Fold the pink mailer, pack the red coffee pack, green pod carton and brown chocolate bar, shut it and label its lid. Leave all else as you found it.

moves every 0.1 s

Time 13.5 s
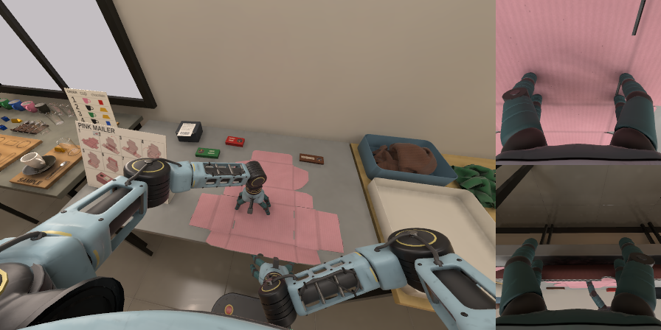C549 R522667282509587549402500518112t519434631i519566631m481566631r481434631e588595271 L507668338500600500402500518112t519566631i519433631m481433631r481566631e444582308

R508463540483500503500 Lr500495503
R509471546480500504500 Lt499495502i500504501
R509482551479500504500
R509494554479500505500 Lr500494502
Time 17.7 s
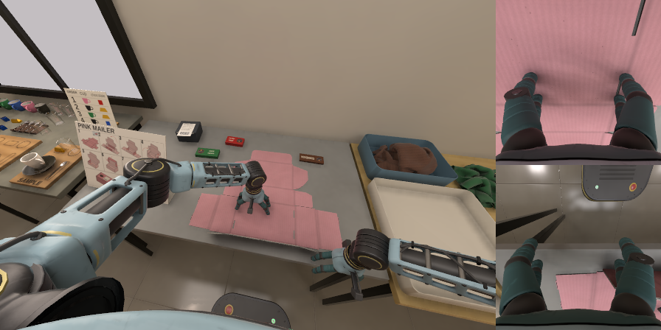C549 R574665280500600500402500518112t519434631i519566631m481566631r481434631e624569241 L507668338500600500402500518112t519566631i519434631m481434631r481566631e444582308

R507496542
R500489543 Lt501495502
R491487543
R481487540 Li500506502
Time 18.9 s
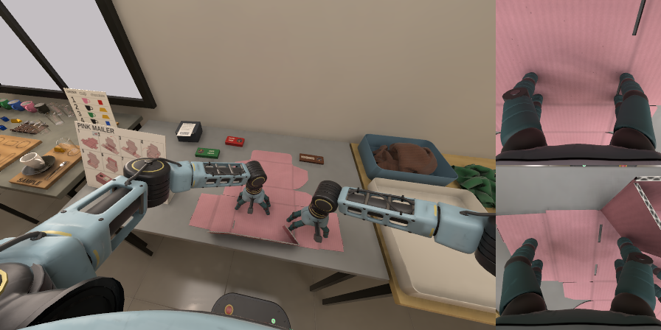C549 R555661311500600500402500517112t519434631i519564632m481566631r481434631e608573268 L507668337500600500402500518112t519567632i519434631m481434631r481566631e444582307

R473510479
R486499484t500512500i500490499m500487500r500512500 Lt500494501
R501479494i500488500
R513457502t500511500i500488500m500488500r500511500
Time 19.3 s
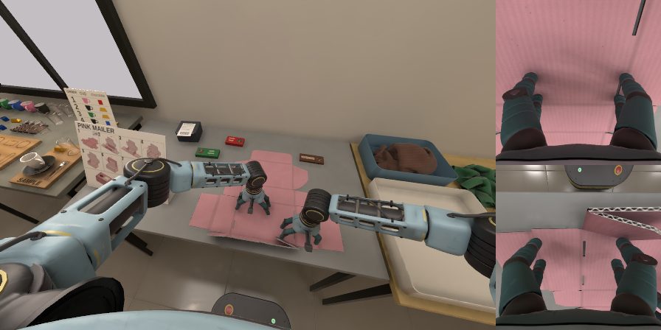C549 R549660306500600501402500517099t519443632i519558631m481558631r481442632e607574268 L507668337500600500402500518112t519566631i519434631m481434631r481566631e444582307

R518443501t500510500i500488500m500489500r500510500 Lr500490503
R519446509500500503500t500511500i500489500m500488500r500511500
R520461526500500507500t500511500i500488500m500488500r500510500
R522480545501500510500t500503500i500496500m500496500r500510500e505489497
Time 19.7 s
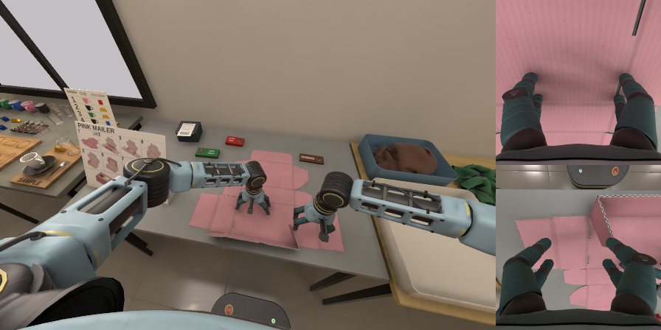C549 R555643309497600501402497517074t519456632i519545631m481545631r481453632e614566264 L507668338500600501402500518112t519566631i519434631m481434631r481566631e444582308

R522495559502500512500t500504500i500496500m500495500r500503500 Lr500491503
R520507562502500512500i500497500r500504500
R517519559502500511500i500495500m500494500r500504500
R514530553502500508500t500513498i500478497m500478497r500521497
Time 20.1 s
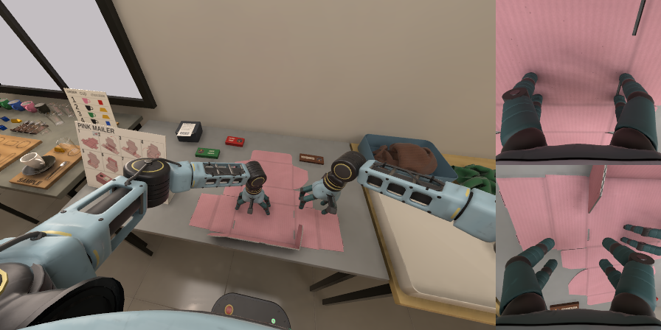C549 R561643326485599502403485517067t519459632i519542631m481541631r481458632e611568267 L507668338500600500402500518112t519566631i519434631m481434631r481566631e444582307

R511539545t500504500i500493500m500493500r500506500
R509544537t500499500i500503500m500504500r500497500 Lm500504501
R507545532 Lt499495502
R505537524t500496500r500493500 Lt499495503
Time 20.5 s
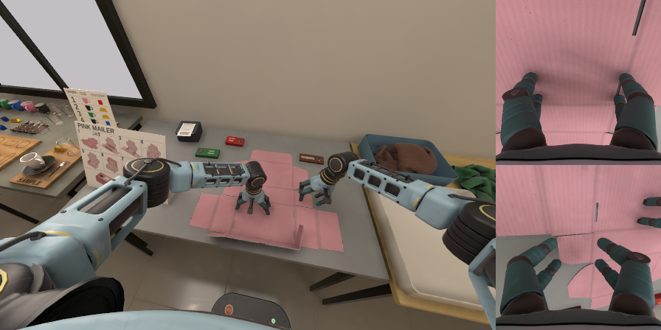C549 R565657342479598503404479517059t519462631i519536631m481536631r481463632e601576273 L507668337500600500402500518112t519566631i519434631m481434631r481566631e444582307

R503523514
R501511506 Lt500495503
hold
Lm500504502r500491504
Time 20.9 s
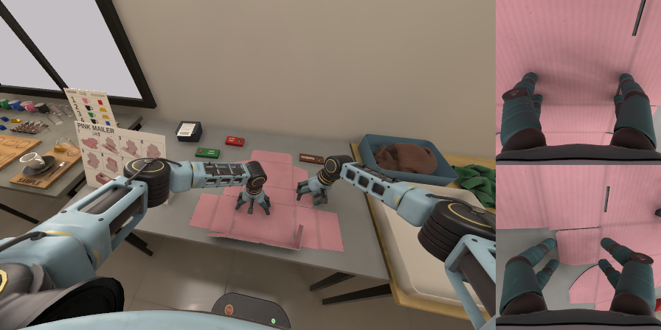C549 R565663345479598503404479517063t519460631i519539631m481540631r481460631e595579276 L507668337500600500402500518112t518567632i519434631m481434631r481566631e444582307

Li500506502
R499501500 Lt500494502
R498505501
R496509501 Lt501494501r500491503
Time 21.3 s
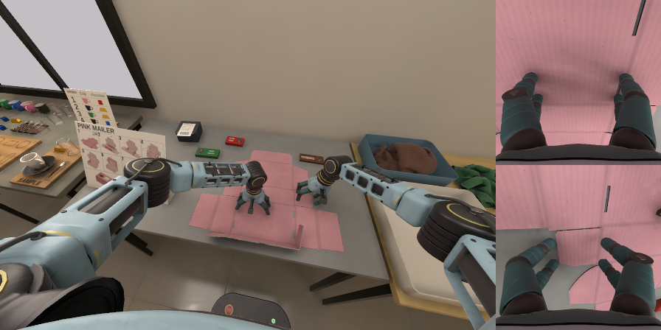C549 R565664345480598504404479517063t519460631i519539631m481540631r481460631e595579276 L507668337500600500402500518112t518566632i519434631m481434631r481566632e444582307

R495511502
R495510501
R495507501
R495505501
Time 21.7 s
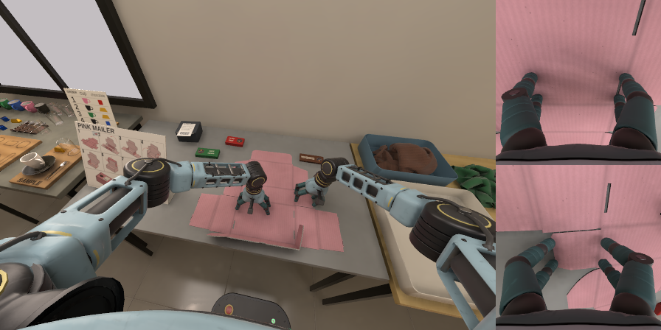C549 R564666346480598504404480517064t519459631i519539631m481540631r481459631e593581277 L507668338500600501402500518112t519566631i519434631m481434631r481566631e444582307

R494505501r500501500
R493504501500500501500r500502500 Lr500491502
R493504501r500503500
R493502501i500498500m500498500 Lt500495502
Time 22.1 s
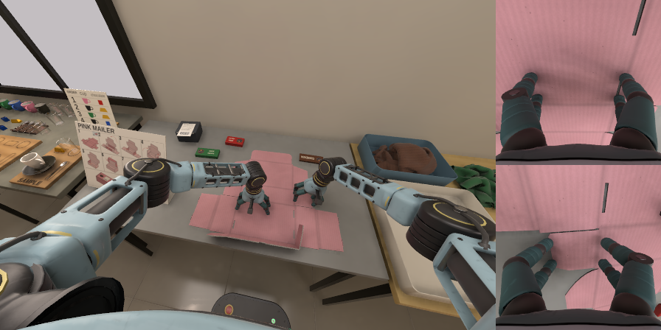C549 R563666346481598504403481517067t519457631i519539631m481540631r481457631e592581278 L507668338500600501402500518112t519566631i519434631m481434631r481566631e444582308

R494499501t500508500i500490499m500490499r500512500e501497501
R494494501t500515499i500481497m500480497r500521498
R495490501t500518498i500477496m500477496r500526497
R492485501t500512499i500489498m500489498r500518498 Lr500491503
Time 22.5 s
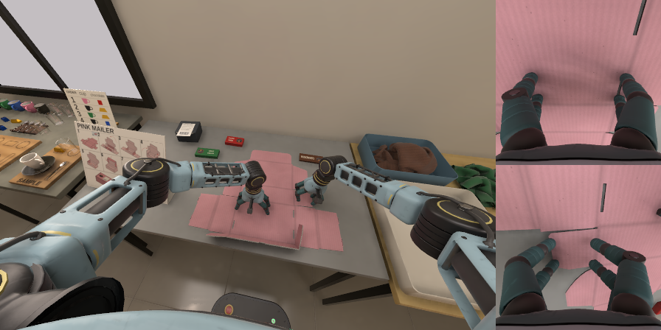C549 R562664346481598504403480517044t519462631i519521629m481521629r481462631e592579278 L506668338500600500402500518112t519566631i519435631m481435631r481566631e443582307

R488481501t500507500i500502501m500502501r500511500
R484479502t500503500i500510502m500510502r500506500 Li500505502m500503501
R482478502t500502500i500511502m500512502r500504500
R480478503t500503500i500510501m500510501r500504500 Li500504502m500502501
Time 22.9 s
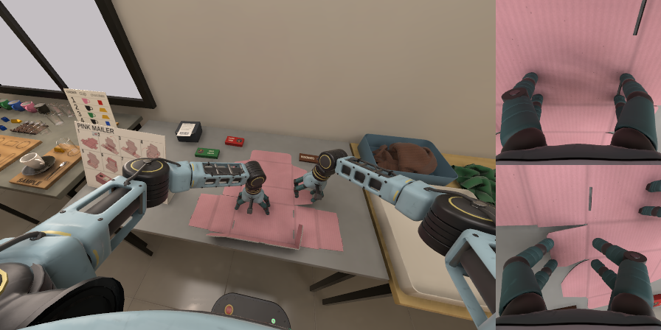C549 R559657347481598504403481517055t519458631i519529630m481529630r481458631e594576278 L506668338500600500402500518112t519567631i519435631m481435631r481566631e443582307

R479480503t500503500i500508501m500508501r500505500 Lr500491503
R480483503r500504500 Lr500491504
R496491500t500504500i500504500m500504500
R515500497i500503500m500503500r500504500
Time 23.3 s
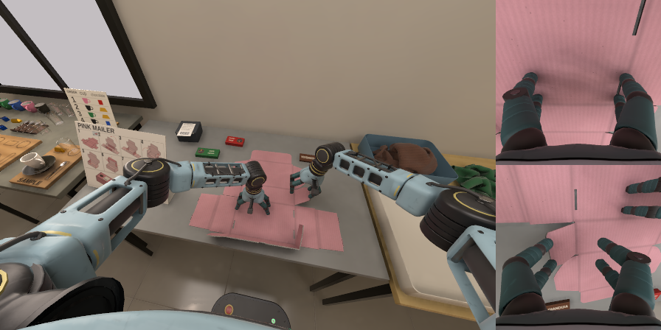C549 R556651347481598504403480517062t519457631i519535631m481535631r481457631e594573279 L507668338500600500402500518112t519566631i519434631m481434631r481566631e444582307

R530514494e513503491
R534524494i500504500m500504500 Lr500492503
R525532496 Lt500495502
R511533498
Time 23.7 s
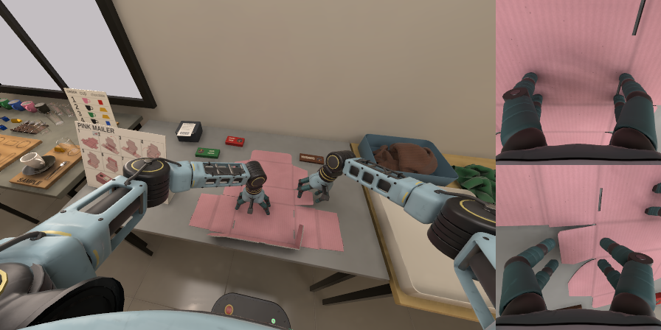C549 R566659345479598504404479517063t519460631i519539631m481539631r481460631e597575276 L507668337500600501402500518112t519566631i519434631m481434631r481566631e443582307

R496526501
R484515503500500501500
R477496505501500505500
R473480505502500510500
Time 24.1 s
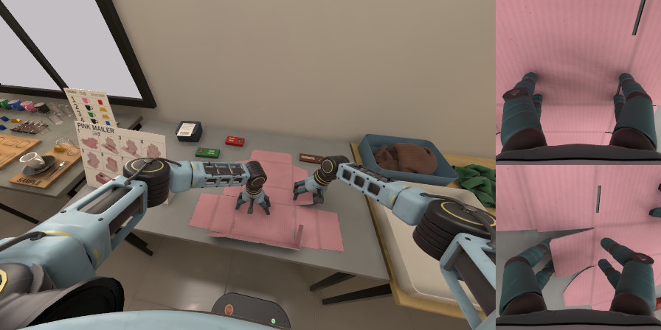C549 R561663346476597504404476517064t519460631i519539631m481540631r481460631e594579277 L507668337500600501402500518112t519566631i519434631m481434631r481566631e444582307

R469468505503500513500
R464465506503500514500 Lr500493502
R456472508502500515500e496497504
R450484509502500514500e487501507
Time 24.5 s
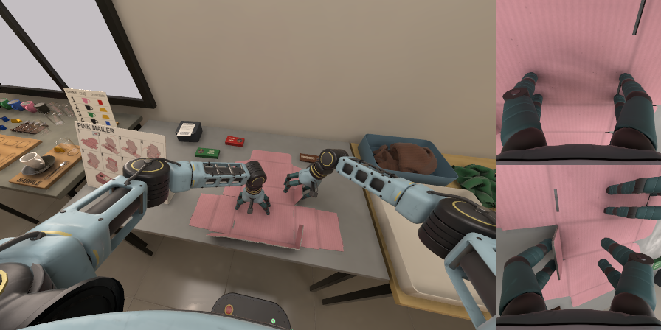C549 R550653348463593507409462516064t519460631i519539631m481540631r481460631e595578276 L507668337500600501402500518112t519566631i519434631m481434631r481566631e444582307

R448502510502500511500t500501501
R451517509501500507500
R462527507
R474527504
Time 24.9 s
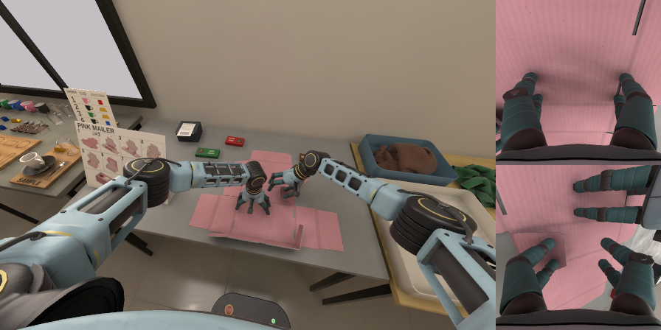C549 R534656351454588508413453515064t519460632i519539631m481540631r481460631e586581280 L507668337500600500402500518112t519566631i519434631m481434631r481566631e444582307

R492507501
R507482499
R524462496500500498500 Lt500495502
R536454492500500496500
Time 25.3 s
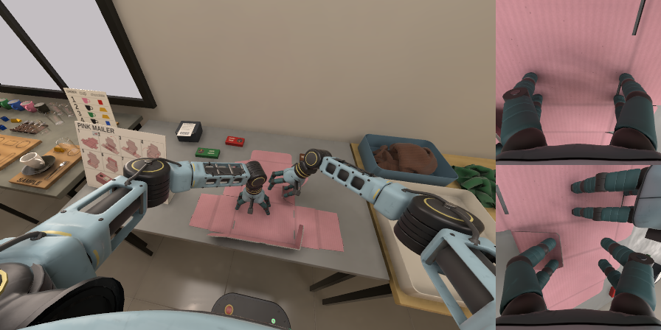C549 R536652350455589508412454515063t519461632i519539631m481540631r481460631e587581280 L507668337500600500402500518112t519566631i519434631m481434631r481566631e444582307

R546464483499500494500e545474485 Lr500494503
R553479474498500492500
R556495466498500491500
R557505461497500491500t500499499 Li500505502
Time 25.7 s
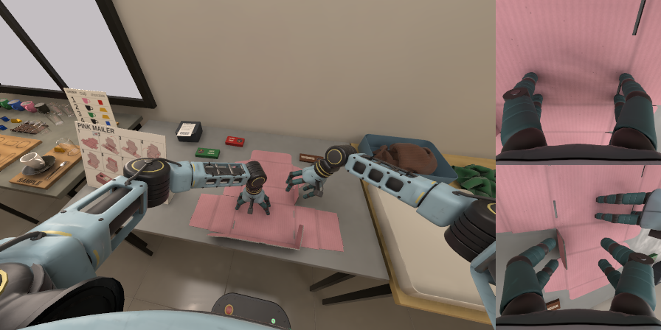C549 R553645342463593508409462516063t519461632i519539631m481540631r481460631e603573273 L507668337500600500402500518112t519566631i519434631m481434631r481566632e444582307

R557510459497499491500 Lr500493502
R556513458497499491500
R555514458497499491500e530490465
R553516457498500491500
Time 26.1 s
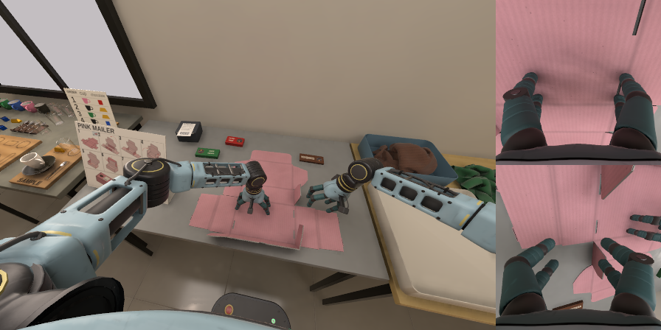C549 R569648330471596506406471516064t519460631i519539631m481540631r481460631e614571261 L507668337500600500402500518112t519566631i519434631m481434631r481566631e444582307

R546522458498500492500 Lt500495502
R537529458498500494500
R524534462498500496500
R513535467 Li500505501
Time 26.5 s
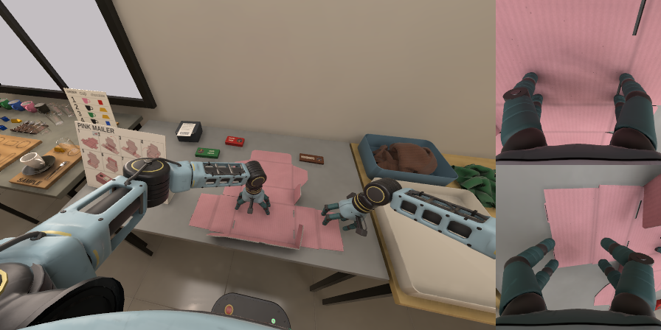C549 R583658315479598504404478517064t519460631i519539631m481540631r481460631e621570250 L507668338500600500402500518112t519566631i519434631m481434631r481566631e444582308

R505526478 Lm500502500
hold
hold
Lm500502501
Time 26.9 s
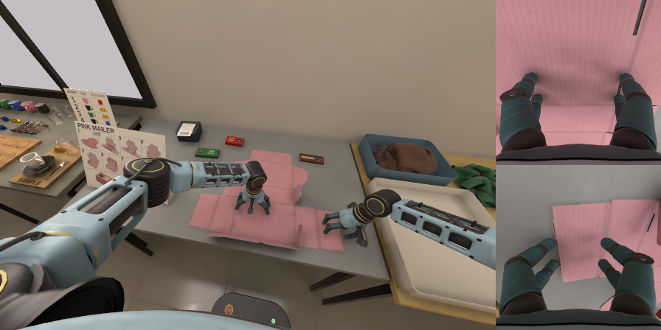C549 R584663310479598504404479517064t519460631i519539631m481540631r481460631e621571248 L507668338500600500402500518112t519566631i519434631m481434631r481566631e444582307

Li500504502
hold
R498503501
R496507502
R495510502 Li500504502
R495510502
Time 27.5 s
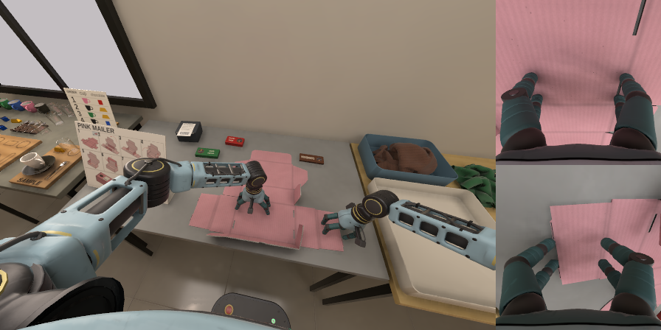C549 R583664311479598504404479517064t519460631i519539631m481540631r481460631e621572249 L507668338500600500402500518112t519566631i519434631m481434631r481566631e444582308

R495508501
R495505501
R493505501
R492505501t500502501
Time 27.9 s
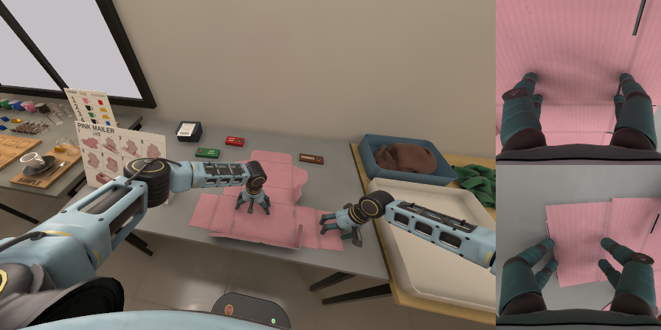C549 R582666311480598504404480517065t519459630i519539631m481540631r481459631e620573250 L507668338500600500402500518112t519566631i519434631m481434631r481566631e444582308

R492504501
Rr500503501 Li500504502
R494501500t500505501 Lm500501501
R494497500r500504501 Lr500494502
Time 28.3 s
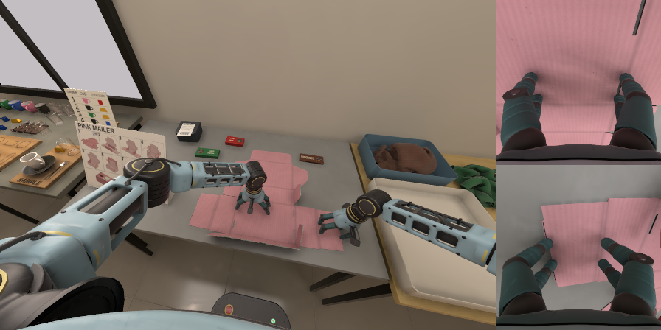C549 R581666312481598503403481517067t519457631i519539631m481540631r481458631e620573251 L507668338500600500402500518112t519566631i519434631m481434631r481566631e444582308

R494492501t500507501
R493487501
R492481502t500510500r500505500 Lm500501501
R490478502t500511500r500506500 Lt500494501
